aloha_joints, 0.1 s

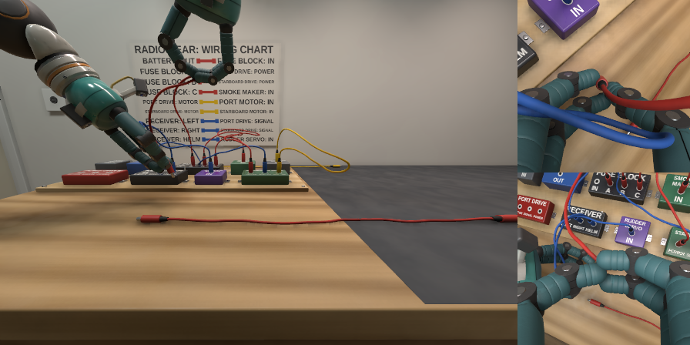R joints 144 43 -89 98 94 -60 165, 522 109 218, 44 36 -82, 33 -92 -22, 0, tips 0 -7 129, 12 3 130, -12 3 131. L joints 100 91 -75 117 -65 47 -93, 497 176 76, 21 -58 -79, -73 -63 27, 0, tips 0 8 145, 12 -12 147, -12 0 145. Torso joints 396. Base. Head 0 13. Camera 190 0 125, 98 0 -22, 0 -100 0
[1.747, 1.591, -1.309, 2.046, -1.130, 0.812, -1.623, 0.00, 0.000, 0.008, 0.145, 0.012, -0.012, 0.147, -0.012, 0.000, 0.145, 2.514, 0.745, -1.556, 1.714, 1.647, -1.051, 2.878, 0.00, 0.000, -0.007, 0.129, 0.012, 0.003, 0.130, -0.012, 0.003, 0.131, 0.396, 0.000, 0.000, 0.000, 0.000, 0.219]

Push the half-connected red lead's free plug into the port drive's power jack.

[1.789, 1.633, -1.279, 2.015, -1.106, 0.915, -1.610, 0.00, 0.000, -0.002, 0.141, 0.012, 0.000, 0.143, -0.012, 0.004, 0.143, 2.521, 0.746, -1.545, 1.718, 1.657, -1.056, 2.885, 0.00, 0.000, -0.003, 0.126, 0.012, 0.001, 0.129, -0.012, -0.001, 0.128, 0.396, 0.000, 0.000, 0.000, 0.000, 0.219]
